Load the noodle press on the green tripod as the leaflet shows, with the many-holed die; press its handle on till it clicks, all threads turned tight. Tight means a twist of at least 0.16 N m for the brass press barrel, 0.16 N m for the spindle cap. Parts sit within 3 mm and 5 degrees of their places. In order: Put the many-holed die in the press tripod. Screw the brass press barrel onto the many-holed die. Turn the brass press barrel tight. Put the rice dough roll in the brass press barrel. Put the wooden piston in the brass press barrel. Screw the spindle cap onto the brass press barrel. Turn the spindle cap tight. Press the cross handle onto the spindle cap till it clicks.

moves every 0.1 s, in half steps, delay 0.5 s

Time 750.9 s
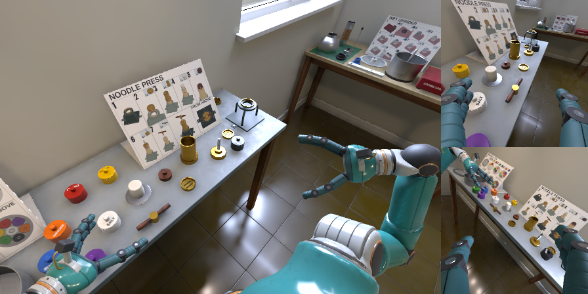C547 R561608337409536518501457590126t500425646i512574647m488574647e630656304 L443634301531542585594497467126t500575645i512426647m488426647e425665201

hold
R501494498e510488482 L500492500e489482488
R503478499502500501500e527462461 L500472500501500503500e477446469
R503460497501500503500e534440451 L501452498e474416459
R503450497501500503500e536428458 L501442496502500501500e480404459
R503446497e537426468 L501442498502500501500e485404463
R503452499502500501500e531434479 L500452500e494414468
R500460500e528442487 L500462500e502422471
R497472503498500499500e525450490 L497478501499500497500e511432470
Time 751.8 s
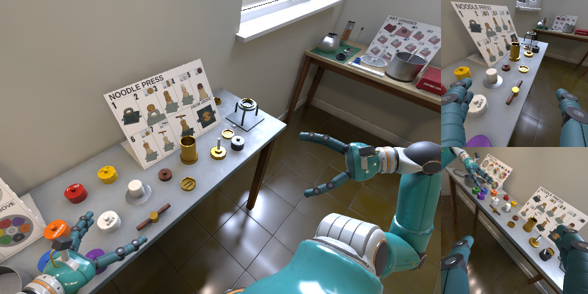C547 R561604336408536519501456590126t500425646i512574647m488574647e632653300 L443629301531542586594499467126t500575645i512426647m488426647e422660199

R494490504497500497500e522460491 L497500501497500497500e514452473
R495502502 L497512501497500497500e508478484
R497504501499502497500
hold
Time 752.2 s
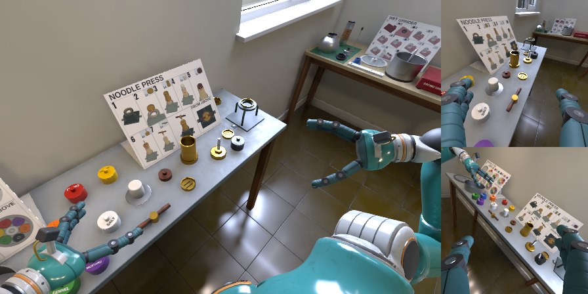C547 R561593336408534519502456590126t500425646i512574647m488574647e640637293 L443617301530541586594500467126t500575645i512426647m488426647e419639191

hold
L482498491497492501500
L459502479493484502500
L435506467489474502500
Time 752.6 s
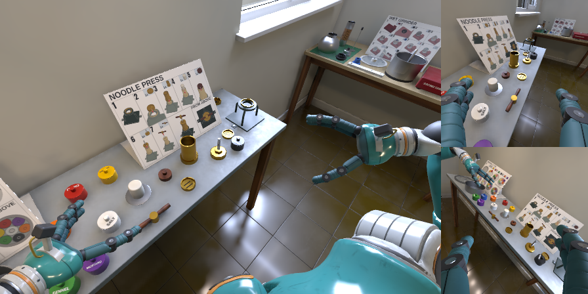C547 R560591336409536518501457590126t500425646i512574647m488574647e644629291 L443617301532542585594497467126t500575645i512426647m488426647e421628186

L416508460487466502500
L402510453487462502500
L396512451485460501500
R500500500 L396512451487458502500
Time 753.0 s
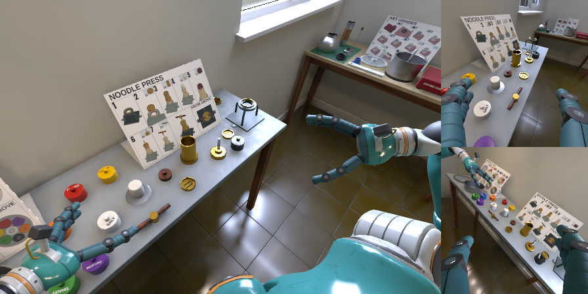C547 R561591337409537519501457590126t500425646i512574647m488574647e644629291 L440617300528543586596497471126t500575645i512426647m488426647e420628185

L400512452488458504500
L411508458490462503500
L423508465493468502500e501492485
L443506474495476502500e503498492
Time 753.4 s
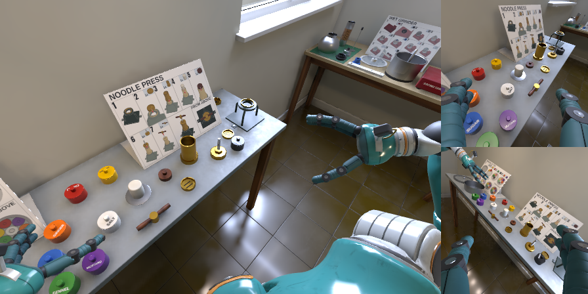C547 R561591337409536519501457590126t500425646i512574647m488574647e644629291 L420620291506552585600496496126t500575645i512426647m488426647e419623175

L462504482497484503500
L480500491499490504500
hold
L500498500500500500500
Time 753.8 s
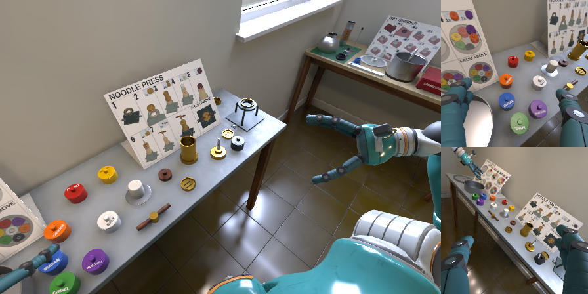C547 R561591337409536519501457590126t500425646i512574647m488574647e644629291 L399622281481559579597498525126t500575645i512426647m488426647e419618168

hold
hold
L502500501
B503497499
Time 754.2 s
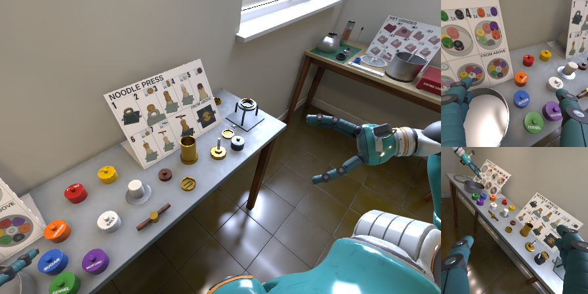C547 R561591337409536519501457590126t500425646i512574647m488574647e644629291 L392623278471560575594501535126t500575645i512426647m488426647e420618166

B508491498
B514484497
B520478495
B524473494
B527469493
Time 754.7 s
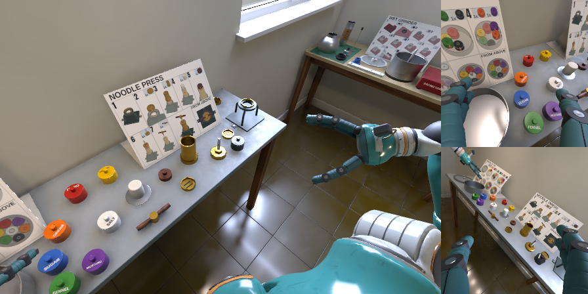C547 R561591337409536519501457590126t500425646i512574647m488574647e644629291 L392623278472560575594500535126t500575645i512426647m488426647e420618166

B530467493
B531466492
B531465492
B530466492
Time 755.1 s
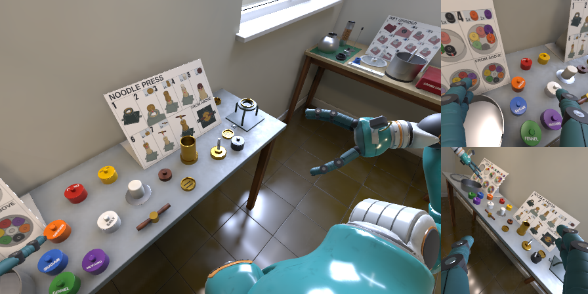C547 R561591344409536520502457590126t500425646i512574647m488574647e645629298 L392623287472560575594500534126t500575645i512426647m488426647e419618175

B528468493
B525472494
B521477495
B516483496
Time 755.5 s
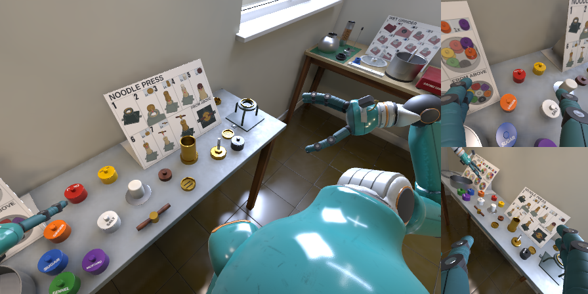C547 R564591363409536522504457590126t500425646i512574647m488574647e646629315 L393623309474560576595500532126t500575645i512426647m488426647e418618197

B511489497
B505495498
hold
hold
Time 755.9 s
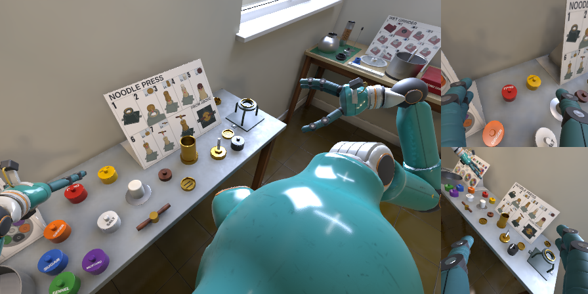C547 R567591381410536523506457590126t500425646i512574647m488574647e648629331 L395623331476560576595500530126t500575645i512426647m488426647e417618218

hold
hold
hold
hold
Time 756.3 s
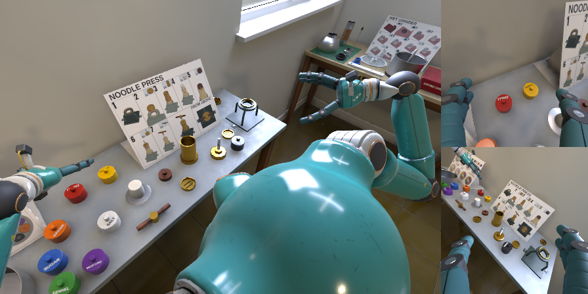C547 R568591389410536524507457590126t500425646i512574647m488574647e648629338 L396623340476560576596500529126t500575645i512426647m488426647e416618227

hold
R483502510501490502500t500507500i500494500m500494500
R463506521503480505500t500512500i500488500m500488500
R437502530505470505500t500511500
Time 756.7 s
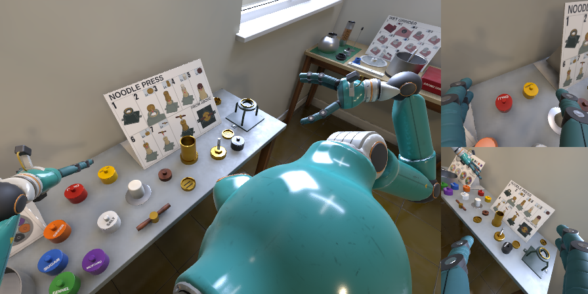C547 R568591388410536524507457590126t500425646i512574647m488574647e648629337 L396623340477560577596500529126t500575645i512426647m488426647e416618227

R416496534507460506500t500509499i500490499m500490499
R394490528510454503500t500507500i500489500m500489500
R384484521513452499500t500506500i500489500m500489500
R378478512516452494500t500506500i500488500m500488500
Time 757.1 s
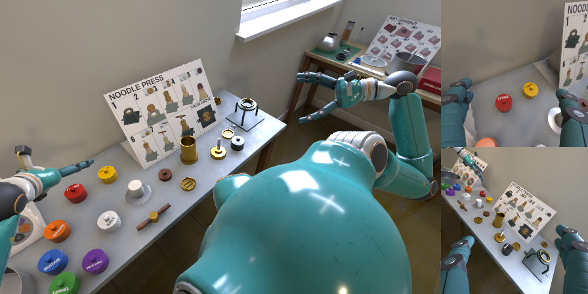C547 R565591389409535520503457590125t500429646i512570647m488570647e648629339 L396623340477560577596500529126t500575645i512426647m488426647e416618227

R377478501519454491500t500506500i500489500m500489500
R384482492522458489500t500507500i500489500m500489500
R396488487524460488500t500508500i500495500m500495500e436374588
R422496490522468488500t500509500i500496500m500496500e451376557
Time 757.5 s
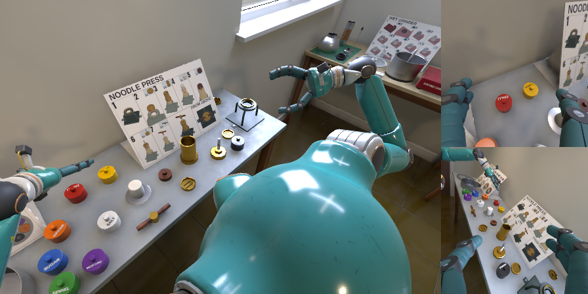C547 R546590395406532493477451584098t500441646i512556647m488556647e643626362 L396623340476560577596500529126t500575645i512426647m488426647e416618227

R450504494517478490500t500509500e469404529
R464506494513484491500t500502500i500495500m500495500e470430519
R469506493512486493500t500498500i500499500m500499500e468444518 Le500498500
R468506495512486493500t500501500i500499500m500499500e461464522 Le501498498
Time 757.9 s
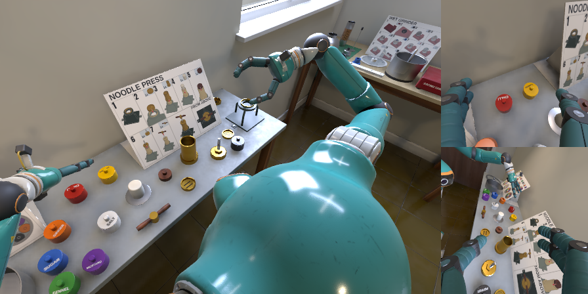C547 R520586395416542467447444564078t500448646i512543647m488543647e630606391 L396623340476560576596500529126t500575645i512426647m488426647e416618227

R467518499515482490500t500514498i500491499m500491499e445502534
R465532500523478486500t500503500i500498500m500498500e421530546
R462542502526476482500t500501500i500502500m500502500
R468560510531474478500
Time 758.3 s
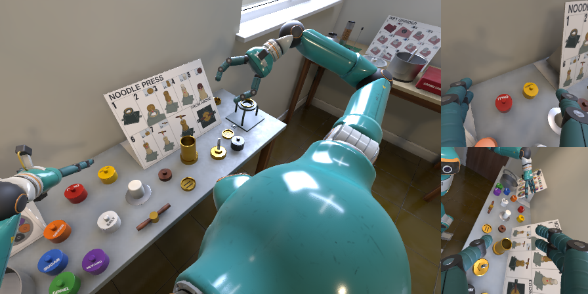C547 R509587393426553459433442546067t500456646i512540647m488540647e621584400 L396623340476560577596500529126t500575645i512426647m488426647e416618227

R478578521536472475500
R491596533537474473500
R505606543535476472500
R515608550532480476500
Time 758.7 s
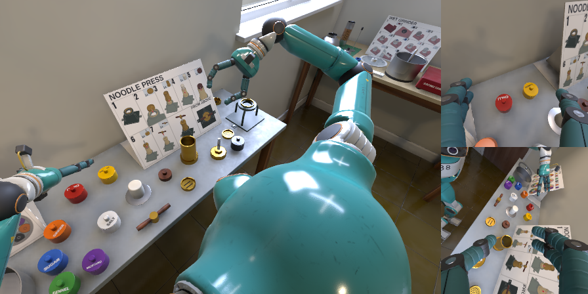C547 R502592393438565457422443527057t500462645i512535646m488535646e609583407 L396623340477560577596500529126t500575645i512426647m488426647e416617227

R522606554529482477500
R530602556527486477500
R534600557525488478500
R537596560524488480500
